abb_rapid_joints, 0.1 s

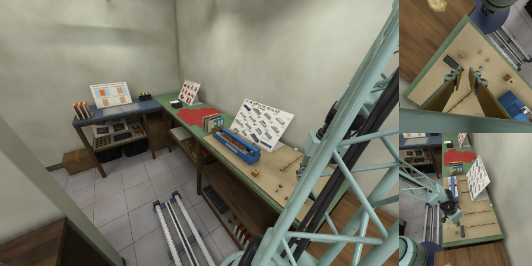R joints 77 14 135 1 27 -23, 150 -493 124, 3 -6 -100, 82 58 -2, 23. Torso joints 46. Base. Camera 55 162 648, 72 -45 -53, -53 -85 0
MoveAbsJ [76.6,14.3,134.8,1.2,26.9,-22.8], vmax, fine, tool0;
g_MoveTo 23.5;
Set_torso [45.9];
Set_base [0.0,0.0,0.0];

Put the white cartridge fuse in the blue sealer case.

MoveAbsJ [79.7,16.7,135.9,-0.3,26.4,-28.1], vmax, fine, tool0;
Set_base [-0.1,-0.2,0.0];
